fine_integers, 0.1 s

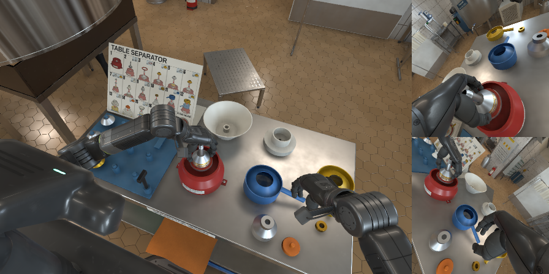R 398 -329 194, 1 0 -100, 86 50 1, 26, tips 15 26 124, 24 67 125, 7 67 125, -10 41 66, -21 40 59. L 470 -4 124, -4 0 -100, -72 70 3, 56, tips 15 -11 125, 24 -82 126, 6 -81 125, -10 -40 63, -22 -39 56. Base. Camera 62 -188 810, 56 23 -79, 39 -92 1
39807,-32905,19407,15606,27200,51,2580,1476,2648,12425,2376,6745,12507,662,6711,12493,-958,4054,6559,-2149,3961,5916,46955,-358,12388,12066,-28559,-194,5581,1517,-1072,12458,2394,-8169,12550,605,-8136,12503,-1002,-4014,6262,-2158,-3926,5644,0,0,0

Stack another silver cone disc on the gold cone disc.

39817,-32888,19407,15605,27196,52,2627,1448,2674,12378,2457,6849,12519,662,6723,12471,-958,4050,6484,-2123,3951,5861,46954,-350,12425,12073,-28557,-180,5667,1517,-968,12458,2396,-8274,12551,605,-8241,12506,-1016,-4029,6254,-2130,-3922,5628,-7,4,-1
